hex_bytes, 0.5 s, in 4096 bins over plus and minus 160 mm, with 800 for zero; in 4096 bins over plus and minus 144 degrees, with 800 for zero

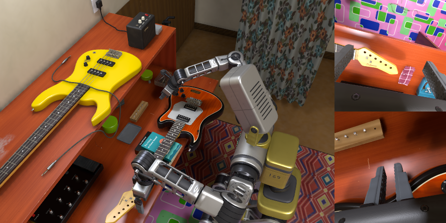R -62 1269 1304, -47 86 20, 45 4 89, 14. L -97 1048 570, 0 100 0, -39 0 -92, 110. Base. Camera 1368, -2 73 68, 100 3 0

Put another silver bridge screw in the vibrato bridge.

B655D4BDD8118117EDDE7800800800800800800000800800800
